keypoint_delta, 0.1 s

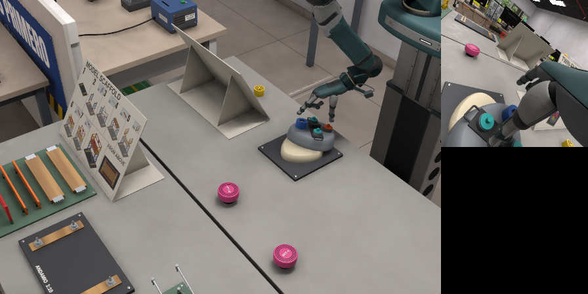R 323 1121 1448, -29 94 -17, -95 -30 -6, 72, tips 15 -12 123, 15 106 123, 6 44 74. Base. Camera 1269, 0 66 75, 100 0 0

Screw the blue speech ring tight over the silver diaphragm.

R521508526502501496493500513t500499500i500501500m500500500 B500500500
